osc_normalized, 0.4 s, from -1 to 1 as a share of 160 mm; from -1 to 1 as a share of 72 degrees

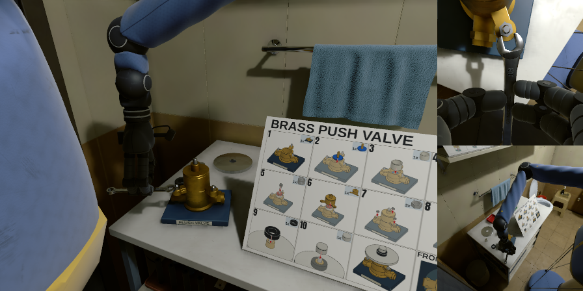R 552 130 885, -13 -3 -99, -93 -35 13, 6, tips 0 -16 158, 15 13 161, -15 13 160. Camera 70 -281 1276, 84 36 -42, 37 -93 -4

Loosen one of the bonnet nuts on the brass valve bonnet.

[0.009, -0.011, -0.001, 0.000, 0.000, -0.002, 1.00, 0.000, 0.000, 0.000, 0.000, 0.000, 0.000, 0.000, 0.000, 0.000]
